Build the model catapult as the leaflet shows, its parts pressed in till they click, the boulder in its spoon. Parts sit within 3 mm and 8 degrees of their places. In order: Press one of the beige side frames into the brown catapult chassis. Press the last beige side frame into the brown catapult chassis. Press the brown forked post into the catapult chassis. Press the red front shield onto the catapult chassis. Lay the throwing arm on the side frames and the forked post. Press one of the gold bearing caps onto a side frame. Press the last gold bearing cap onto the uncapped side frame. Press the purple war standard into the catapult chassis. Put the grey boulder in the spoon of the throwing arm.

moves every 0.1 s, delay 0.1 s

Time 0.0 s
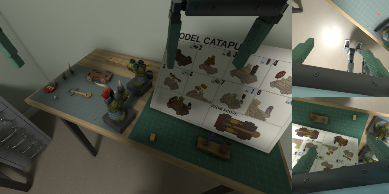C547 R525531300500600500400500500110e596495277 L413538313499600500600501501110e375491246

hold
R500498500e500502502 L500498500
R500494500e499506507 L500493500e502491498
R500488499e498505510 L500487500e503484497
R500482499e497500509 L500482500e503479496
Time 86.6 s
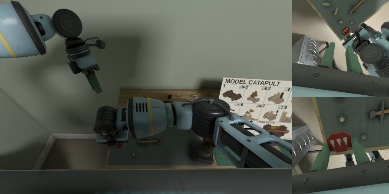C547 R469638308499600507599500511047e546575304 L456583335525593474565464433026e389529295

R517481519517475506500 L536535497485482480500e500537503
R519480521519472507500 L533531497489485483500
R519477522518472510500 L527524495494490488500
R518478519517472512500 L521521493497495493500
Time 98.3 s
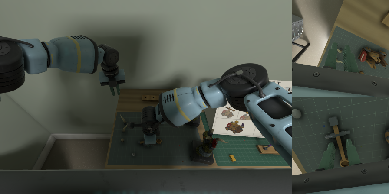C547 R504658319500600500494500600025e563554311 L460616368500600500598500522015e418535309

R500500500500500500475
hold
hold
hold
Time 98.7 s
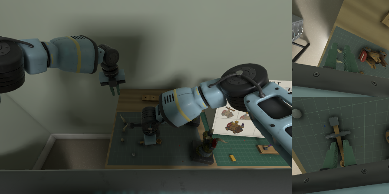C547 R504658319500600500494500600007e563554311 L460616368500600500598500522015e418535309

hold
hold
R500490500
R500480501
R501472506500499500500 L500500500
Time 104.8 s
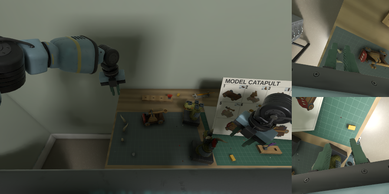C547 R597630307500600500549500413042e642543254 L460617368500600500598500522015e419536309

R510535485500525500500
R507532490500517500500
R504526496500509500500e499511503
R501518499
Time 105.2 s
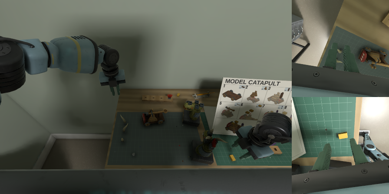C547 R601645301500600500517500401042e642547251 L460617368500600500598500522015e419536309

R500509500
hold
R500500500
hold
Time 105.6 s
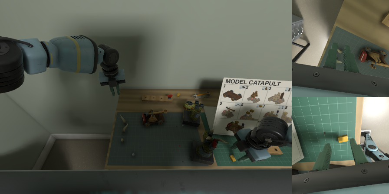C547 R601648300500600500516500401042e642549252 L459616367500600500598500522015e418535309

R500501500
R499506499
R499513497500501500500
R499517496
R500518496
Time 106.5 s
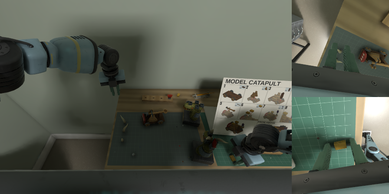C547 R600658299500600500515500401042e640552256 L460616367500600500598500522015e418535309

R500500500
hold
R500500500500500500460
R500500500500500500460
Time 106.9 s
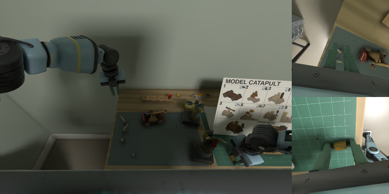C547 R600658299500600500515500401039e640553256 L460616367500600500598500522015e418535309

R500500500500500500468
hold
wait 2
R500490500
R500480501
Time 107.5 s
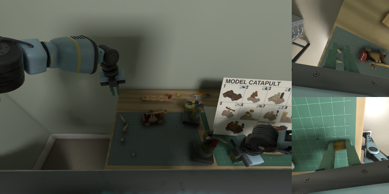C547 R600658299500600500515500401024e640553256 L460616367500600500598500522015e418535309

R498475506500497500500
R495474514500492500500
R492472528500485499500
R487472541499478499500e490490529
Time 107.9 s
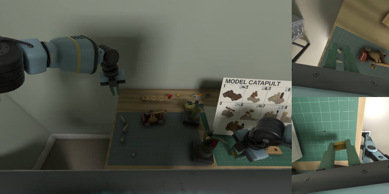C547 R600648302500600500521501402024e641550253 L460616367500600500598500522015e418535309

R480474546499472500500e484490539
R473475546500469500500e480491541
R463478539500466500500e476493542
R453479534501464500500e472493542
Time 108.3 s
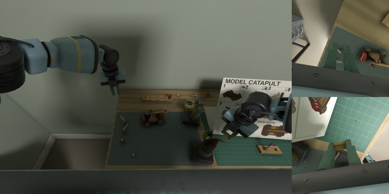C547 R591637321500600499557499418024e635546269 L460617367500600500598500522015e419536309

R447484528500466499500e468494542
R444487524500468500500e465495541
R443489522500472500500
R443491521500476500500
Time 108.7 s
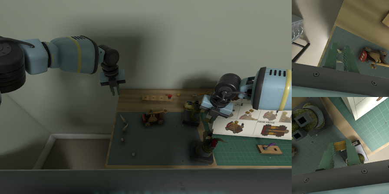C547 R569629334501600499591499458024e621543287 L460617368500600500598500522015e419535309

R443492521501479500500
R442494521500482500500
R442496522500485500500
R441497522500486501500
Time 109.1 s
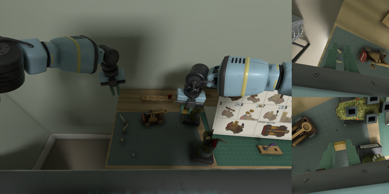C547 R543625344501600499599499490024e601544302 L460616367500600500598500522015e418535309

R443499521501487501500e444504518
R446501520501488500500
R454504517501490500500
R464510512500492500500
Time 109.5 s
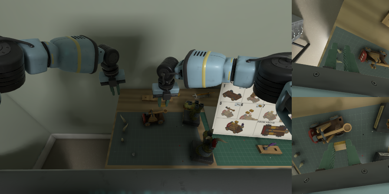C547 R518625354501600499599499510024e577546310 L460616368500600500598500522015e419535309

R478515509500495500500
R490518505
R498520501
R500517501
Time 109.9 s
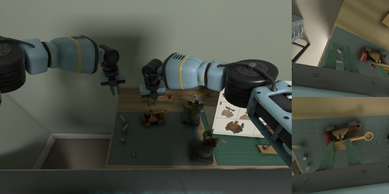C547 R507631358501600499598499518024e563552311 L460617368500600500598500522015e419536309

R500510500
hold
hold
R501500500
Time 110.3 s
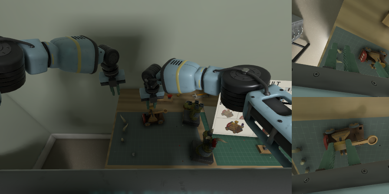C547 R507636358501600499598499518024e562555311 L460617368500600500598500522015e419536309

hold
hold
R500503503497499500500
R500505504494499500500
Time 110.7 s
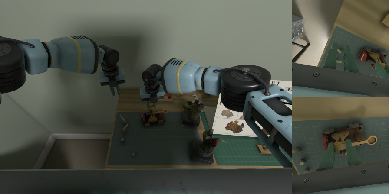C547 R507636358501600499598499518024e562555311 L460617368500600500598500522015e419536309

R500506501495500500500
R500506499498500500500
R501507497
R500506497
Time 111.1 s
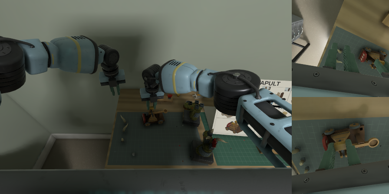C547 R507639358501600493598500519024e558558310 L460617368500600500598500522015e419536309

R500505498
R500506500
R500507500
R500507500
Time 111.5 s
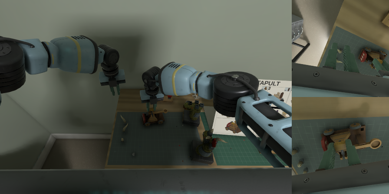C547 R507641358501600493598500519024e558559310 L460617368500600500598500522015e419536309

R500510500
R500512500
R501512500
R501511499
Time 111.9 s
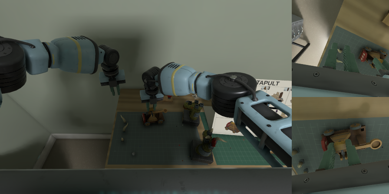C547 R507641359501600493598500519024e557560311 L459617368500600500598500522015e419536310

R501507499
R501502499
R501501499
hold
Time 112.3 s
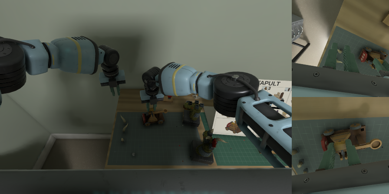C547 R507641358501600493598500519024e558559310 L460617367500600500598500522015e419536309

hold
hold
hold
R500501500499500499510
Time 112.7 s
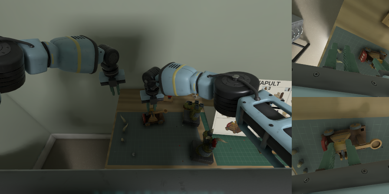C547 R507641358501600493598500519024e558559310 L460616368500600500598500522015e419535309

R500500500499500499508
hold
hold
hold
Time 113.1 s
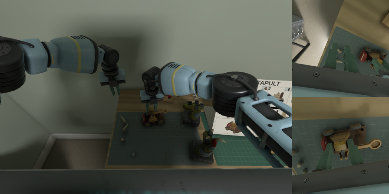C547 R507641358502600493598500519032e557559310 L460617368500600500598500522015e419535309

hold
R500499500
R500493500
R500485499
R500477497
R500473492
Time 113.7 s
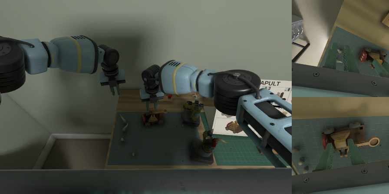C547 R507637358502600493598500519032e558557310 L460617368500600500598500522015e419535309

R500471483501500501500
R501471476502500501500
R501472473503500500500
R500474474502500500500
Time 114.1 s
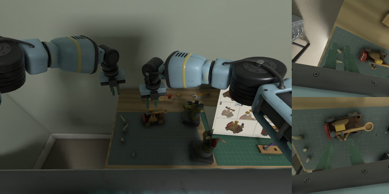C547 R507625351501600495598500519032e568548311 L460617368500600500598500522015e419535309

R500478477501500500500
R500482482501500500500
R500486487
R500491491501500500500
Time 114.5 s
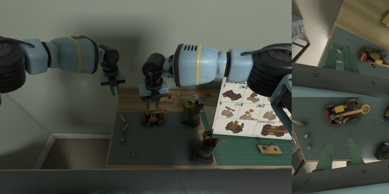C547 R507615341501600498598499519032e575540311 L460617368500600500598500522015e419536309

R500496495
R500499498
hold
hold
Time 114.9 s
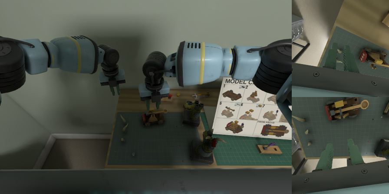C547 R507612338501600499598499519032e576539310 L460617368500600500598500522015e419536309

B502498497
B506493488
B512486476
B518478464
B523472455
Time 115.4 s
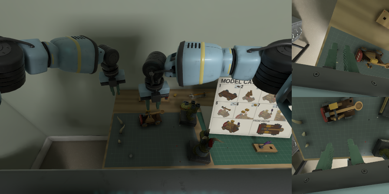C547 R508612339501600500598499519032e577539311 L460616368500600500598500522015e420536310

B526468448
B528467445
B527467446
B525469449
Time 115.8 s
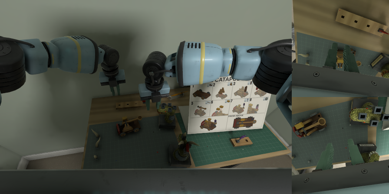C547 R507612338501600499598499519032e576539310 L460617368500600500598500522015e419536309

B522473455
B518479464
B512486476
B506493489
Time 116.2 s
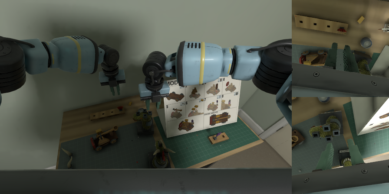C547 R507612338500600499598500519032e576539310 L459617368499600500598501522015e418535308

R497499498500500500500
hold
hold
R501501501
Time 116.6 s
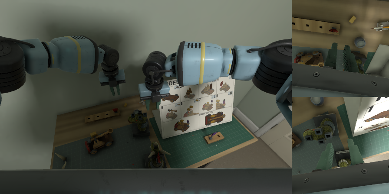C547 R507612339500600499598500519032e577539311 L460617368500600500598500522015e419536309

hold
hold
hold
L500501500499506500517
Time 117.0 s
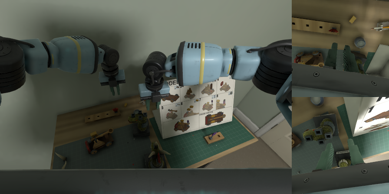C547 R507612339500600499598500519032e576539310 L459617368500600500598500522015e419536309

L501503501499513500500
L502505501498520500500
L501506501497527500500
L501508501496533500500
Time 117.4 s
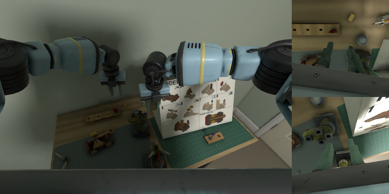C547 R507612339500600499598500519032e576539310 L460618368500600498600500503032e420538309

L502509502496537501500e514511503
L502509502496538502500e517509503
L501508502496538502500e516509502
L501508502496539502500e515509501
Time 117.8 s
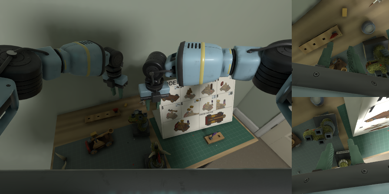C547 R507612338500600499598500519032e576539310 L460621369496600493588500452032e425543310

L501508503497539503500
L500509503498538504500
L501508504498538504500
L501508504499539504500
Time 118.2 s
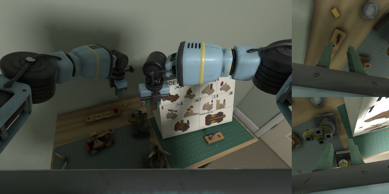C547 R507612338500600499598500519032e576539310 L461625370487599493546500411032e431547311

L501508504500539504500e504500500
L500509505500538504500e502498500
L502508506501538504500e499498500
L502510505501539504500e494499500
